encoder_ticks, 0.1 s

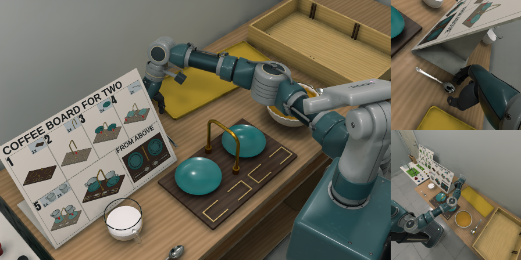R joints 87 26 -79 42 101 -81 -58, 694 -168 43, -6 -22 -97, 28 93 -22, 39, tips 15 20 124, 24 73 126, 6 74 125, -10 40 66, -21 39 60. Torso joints 614. Base. Camera -22 625 1090, 40 -56 -72, -82 -57 -1
3035,2339,1146,2527,3200,1126,1383,39,15,20,124,24,73,126,6,74,125,-10,40,66,-21,39,60,614,0,0,2048

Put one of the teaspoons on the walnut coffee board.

3035,2341,1145,2532,3199,1128,1387,38,15,20,124,24,73,126,6,74,125,-10,40,67,-21,39,60,614,0,0,2048
